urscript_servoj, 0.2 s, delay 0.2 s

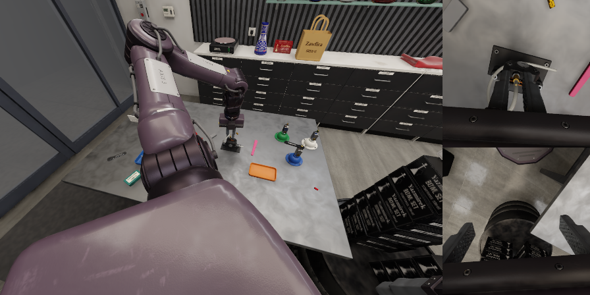R joints 163 32 -116 134 -56 54 -166, 295 -86 316, 0 0 -100, 0 100 0, 110. L joints 8 111 -35 101 -60 16 -18, 329 559 77, 0 0 -100, 90 -43 0, 16. Torso joints 745. Base. Head 68 49. Camera 83 75 603, 25 61 -75, 93 -38 0
servoj([2.8390, 0.5579, -2.0181, 2.3322, -0.9853, 0.9465, -2.8901]) # right
rq_move(0) # right
servoj([0.1325, 1.9364, -0.6181, 1.7571, -1.0402, 0.2713, -0.3224]) # left
rq_move(218) # left
set_torso([0.745])
set_base([0.000, 0.000, 0.0000])
set_head([1.1850, 0.8497])

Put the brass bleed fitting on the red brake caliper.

servoj([2.8387, 0.5569, -2.0182, 2.3314, -0.9852, 0.9464, -2.8901]) # right
servoj([0.1335, 1.9292, -0.6126, 1.7513, -1.0496, 0.2696, -0.2918]) # left
rq_move(255) # left
set_base([0.000, 0.000, -0.0002])
